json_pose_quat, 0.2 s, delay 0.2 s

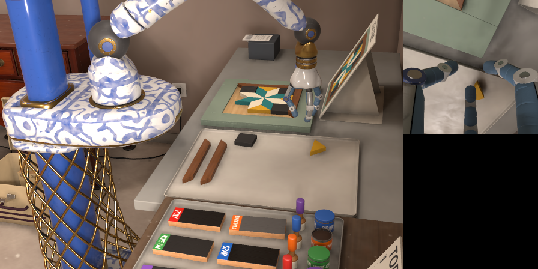R 575 180 872, 0 -5 -100, 99 -17 1, 41, tips 0 -29 147, 25 14 146, -25 14 147. Base. Camera 718 -1303 1594, -27 84 -46, 96 27 -7
{"arm": {"position": [0.575, 0.180, 0.872], "rotation": [0.019, 0.765, 0.644, -0.013], "gripper": 0.041, "thumb": [0.000, -0.029, 0.147], "index": [0.025, 0.014, 0.146], "middle": [-0.025, 0.014, 0.147]}, "base": [0.000, 0.000, 0.000]}

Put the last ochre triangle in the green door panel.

{"arm": {"position": [0.616, 0.100, 0.847], "rotation": [0.002, 0.735, 0.678, 0.000], "index": [0.025, 0.014, 0.147]}}
